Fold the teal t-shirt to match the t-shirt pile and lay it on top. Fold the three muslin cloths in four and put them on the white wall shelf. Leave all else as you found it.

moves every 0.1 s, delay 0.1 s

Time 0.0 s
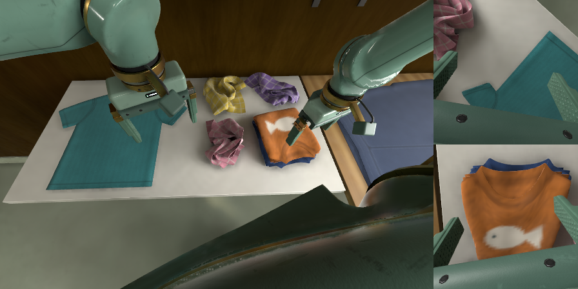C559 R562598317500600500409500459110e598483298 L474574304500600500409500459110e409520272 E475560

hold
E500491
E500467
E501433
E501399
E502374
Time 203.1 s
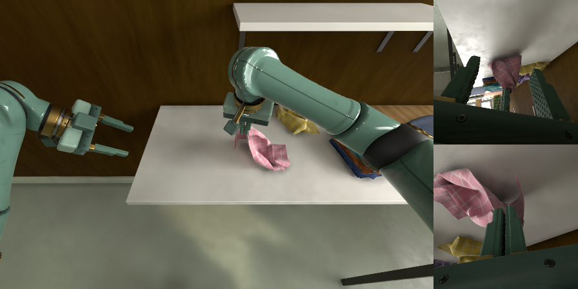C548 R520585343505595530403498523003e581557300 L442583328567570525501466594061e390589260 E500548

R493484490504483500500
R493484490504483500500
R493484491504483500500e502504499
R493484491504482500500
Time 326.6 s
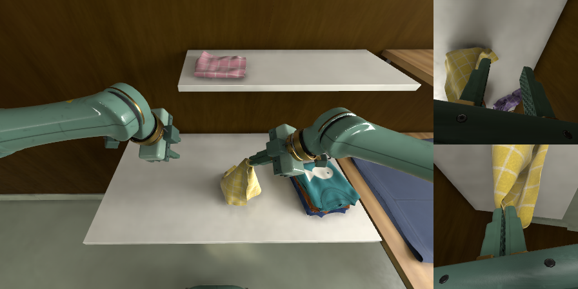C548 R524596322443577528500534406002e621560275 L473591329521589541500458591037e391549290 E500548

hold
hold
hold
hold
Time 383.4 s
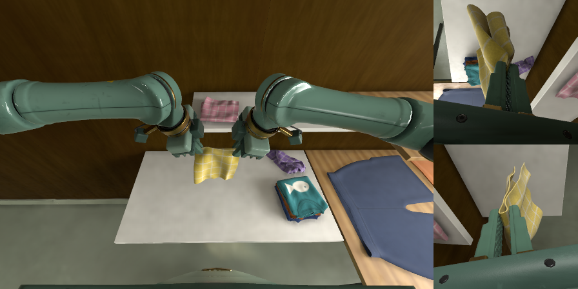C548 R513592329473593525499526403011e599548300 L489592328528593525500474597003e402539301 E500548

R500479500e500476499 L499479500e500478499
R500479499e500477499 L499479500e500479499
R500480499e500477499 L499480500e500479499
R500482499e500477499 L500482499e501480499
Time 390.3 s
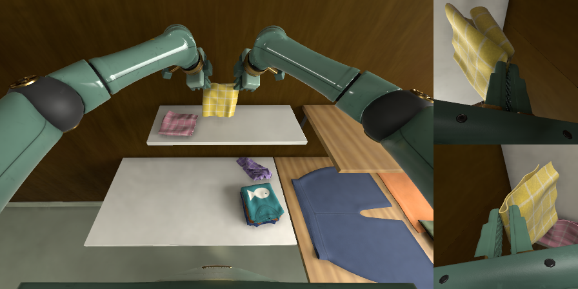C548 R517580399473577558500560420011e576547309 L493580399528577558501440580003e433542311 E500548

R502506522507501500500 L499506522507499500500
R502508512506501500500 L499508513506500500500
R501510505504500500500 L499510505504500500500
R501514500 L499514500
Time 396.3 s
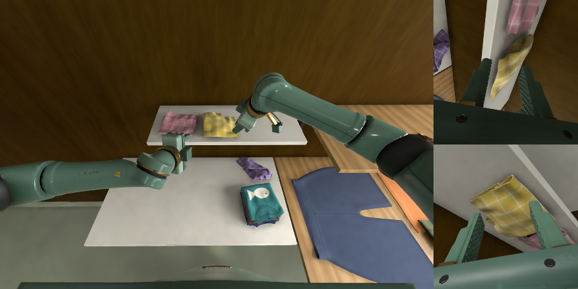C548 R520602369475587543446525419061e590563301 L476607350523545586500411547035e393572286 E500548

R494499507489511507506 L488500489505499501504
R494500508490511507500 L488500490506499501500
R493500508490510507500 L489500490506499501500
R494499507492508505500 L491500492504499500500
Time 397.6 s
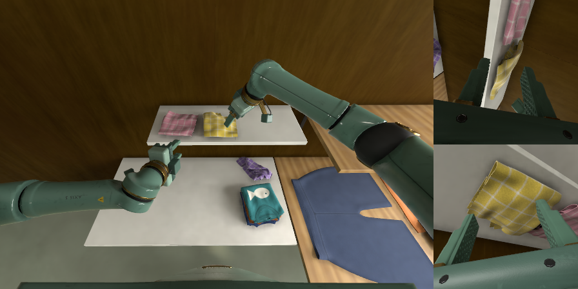C548 R515602374470591529429499429070e580561305 L469607344521536591501407537039e388574279 E500548

R485504510501494500500
R482506512501493500497
R482507513501492500500
R484508512501492500500
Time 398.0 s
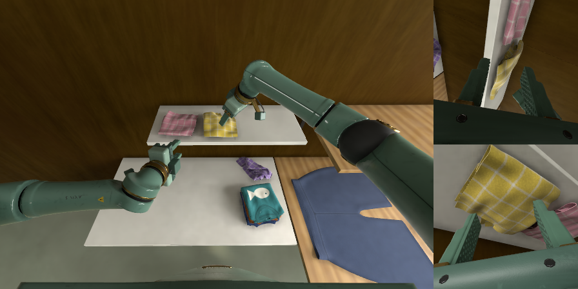C548 R508604379467591526437500423064e571561307 L469607344521536591501407537039e388574279 E500548

R487510510501494500500
R490512509501496500500
R491514508
R493516506
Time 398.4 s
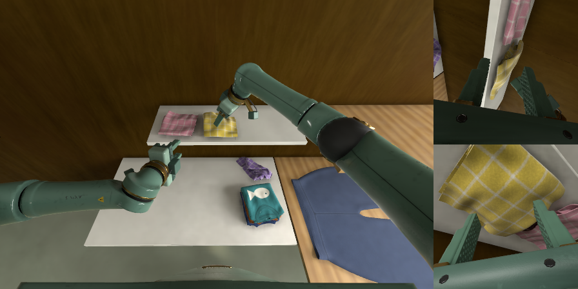C548 R503609383466591524442500419064e561560308 L469607344521536591501407537039e388574279 E500548

R495515504
R497513503
R499511502
R499509501500500499497
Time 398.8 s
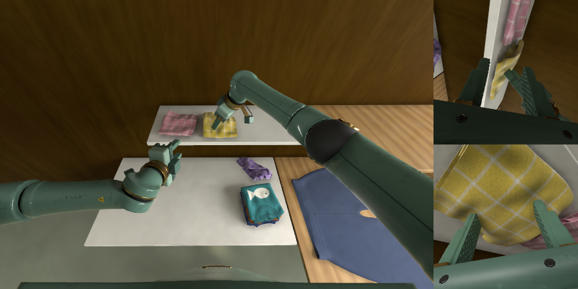C548 R502615384466591525442500419064e556561307 L469607344521536591501407537039e388574279 E500548

R500506500500500499496
R500503500
R500502500500500500503
hold
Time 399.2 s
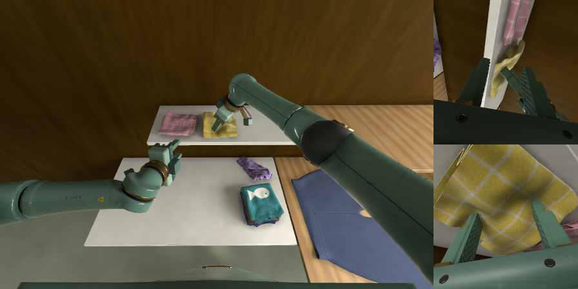C548 R502617385466591524442500419064e554562307 L469607344521536591501407537039e388574279 E500548

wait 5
R500501499
hold
hold
R500501500
hold
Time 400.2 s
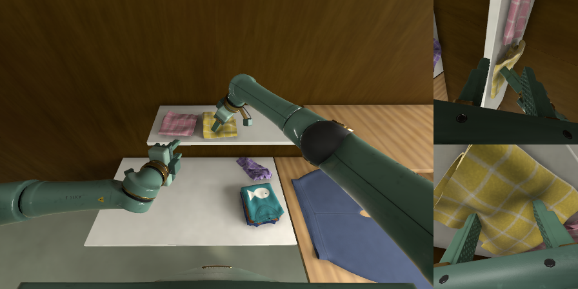C548 R502618385466591524442500419063e554562307 L469607344521536591501407537039e388574279 E500548

hold
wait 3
R501501499501502500500
R502501499501505500500
R503501499500509500500
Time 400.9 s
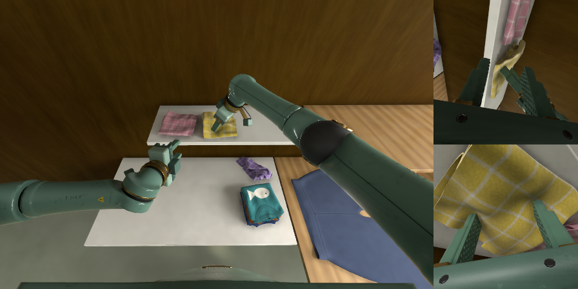C548 R502617385466591526440501420063e556562307 L469607344522536591501407537039e388574279 E500548

R504502499500512500500
R504502498500514500500
R505502498500516500500
R505503498500516500500
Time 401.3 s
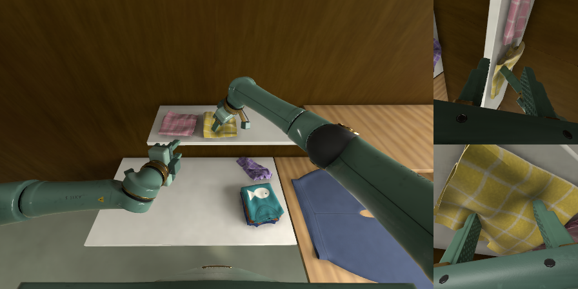C548 R503618384471591531427500431064e560564307 L469607344522536591501407537039e388574279 E500548

R505503497500516500500
R505503497500516500500
R505503498500516499500
R505503498500515499500
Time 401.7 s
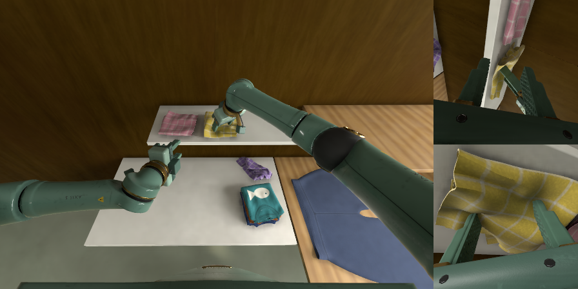C548 R505618383478590537414499449064e562566306 L469607344521536591501407537039e388574279 E500548

R506504498500516499500
R506504497500516499500
R506503497500516499500
R506504497500516499500
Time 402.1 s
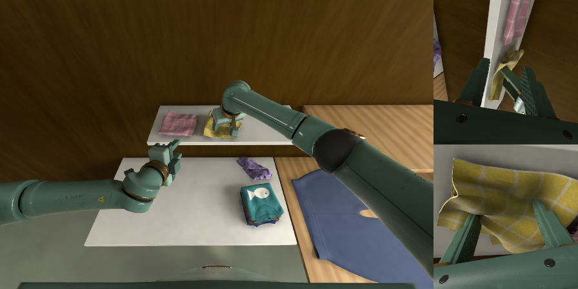C548 R506618382486590540405499469064e563566306 L469607344521536591501407537039e388574279 E500548

R505504497500516499500
R505504497500516499500
R505504497500516498500
R506504496500516498500
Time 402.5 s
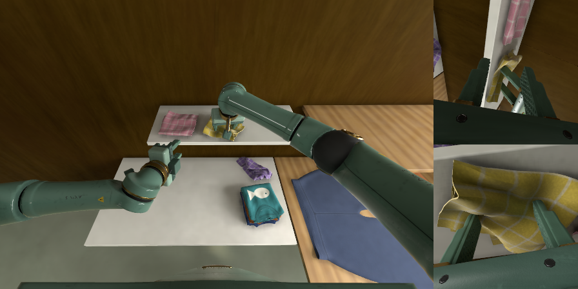C548 R508618381495590543400499491064e561567306 L469607344521536591501407537039e388574279 E500548

R505504496500516499500
R505504496499516499500
R505504495499516498500
R506504495500516498500
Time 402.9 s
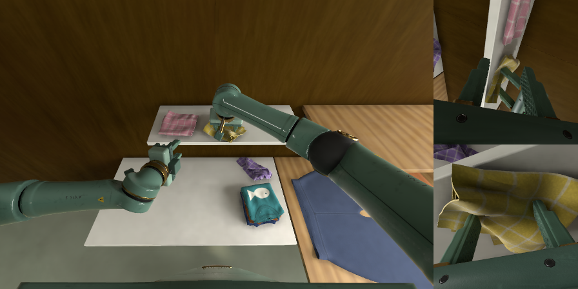C548 R509618379505591542401499514064e558567306 L469607344521536591501407537039e388574279 E500548

R505504495500516499500
R505504495499517499500
R505504494499517499500
R505504494499516498500
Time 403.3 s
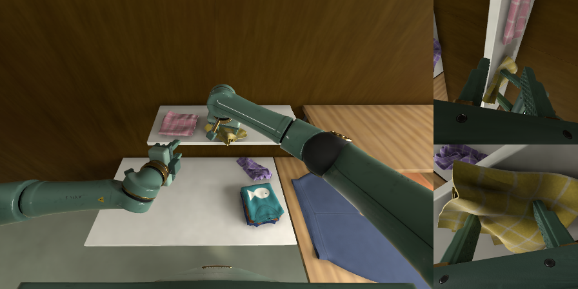C548 R510618377514590540407499536064e555567305 L469607344521536591501407537039e388574279 E500548

R505504494499516498500
R505504494499514499500
R504504495499512499500
R504503496499508499500
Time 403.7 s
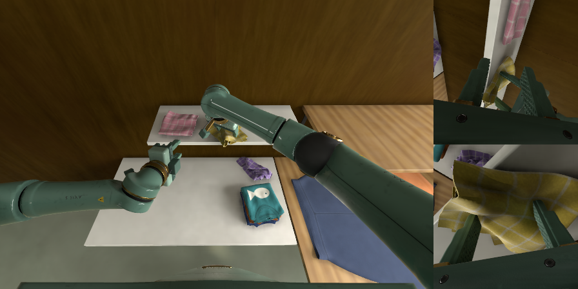C548 R511618375522590537416499554064e552567305 L469607344521536591501407537039e388574279 E500548

R503503498
hold
hold
R502499499
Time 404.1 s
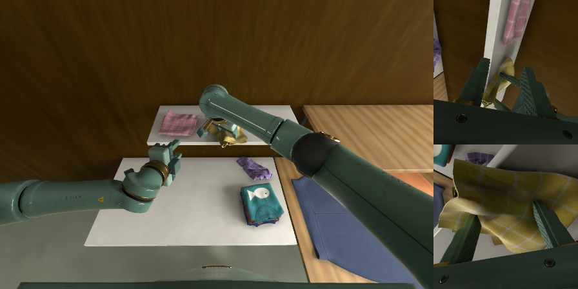C548 R511618374524590535418499558064e551567305 L469607344521536591501407537039e388574279 E500548

R501494499499499498500
R500488499
R499484498499498499497
R500486497499496499500 L500499499
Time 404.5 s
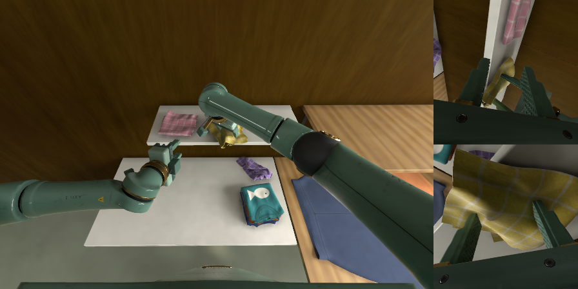C548 R511615374525590535418500557064e551566305 L469607344521536591501407537039e388574279 E500548

R501491497499493500491
R502495497498489500500
R505498497498485500493
R507498496498484500500
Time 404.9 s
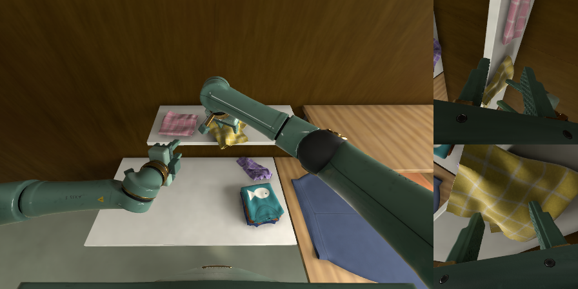C548 R512611373521591536411502546047e557567305 L469607344522536591501407537039e388574279 E500548

R510498496498484501493
R511498496499484501500
R513499496499484500493
R515500495498484500500
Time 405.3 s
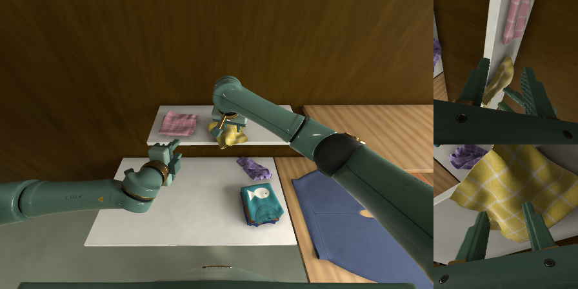C548 R516611371511592538403502524033e567569304 L469607344522536591501407537039e388574279 E500548

R516499495498485501496
R515499496499487501500
R511500496499491500500
R506500498499495500500
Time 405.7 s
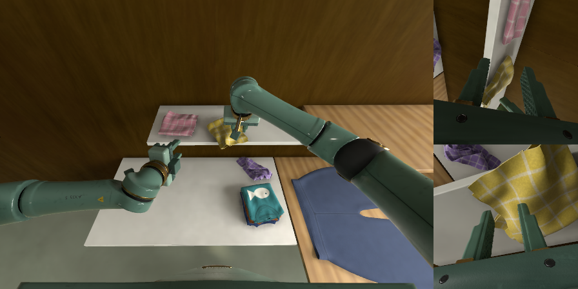C548 R522610370503592538400501503030e576570302 L469607344522536591501407537039e388574279 E500548

hold
R500500500
hold
R500500500500500500497
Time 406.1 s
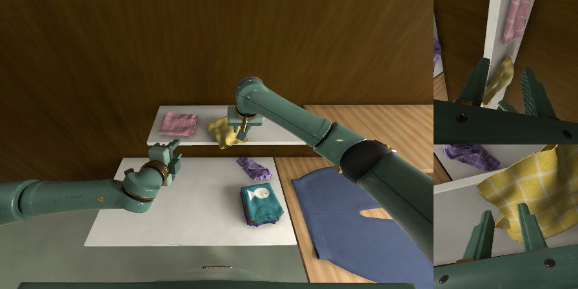C548 R523610369502593537400501501030e577570302 L469607344521536591501407537039e388574279 E500548

R499501503500498500500
R497502507499496500492
R496503510498493501500
R495505511498491501497
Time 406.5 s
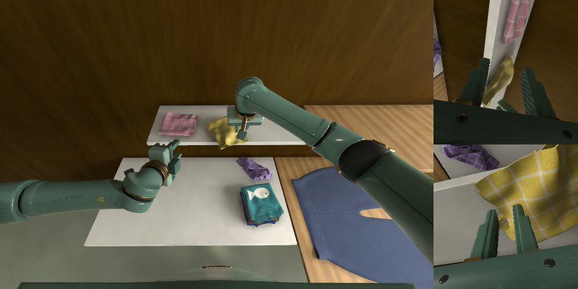C548 R522611371500593536400501497018e575570303 L469607344521536591501407537039e388574279 E500548

R497506509498492501500
R498506505499495500500
R500506502
R500507501
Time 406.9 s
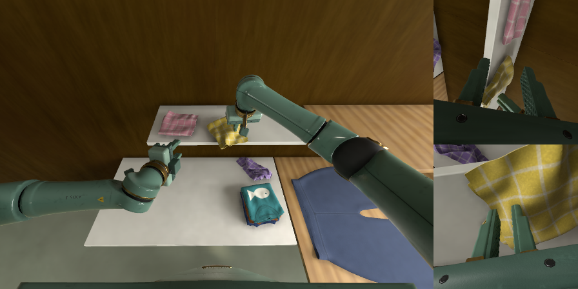C548 R521614375496594534401500487015e573570303 L469607344521536591501407537039e388574279 E500548

R500507500
R500507500
R501506500
R501504500
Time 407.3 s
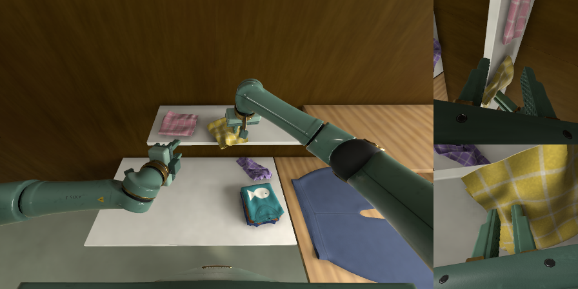C548 R521617375496594534401500487015e572571303 L469607344521536591501407537039e388574279 E500548

R500502500
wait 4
R500501500
hold
hold
hold
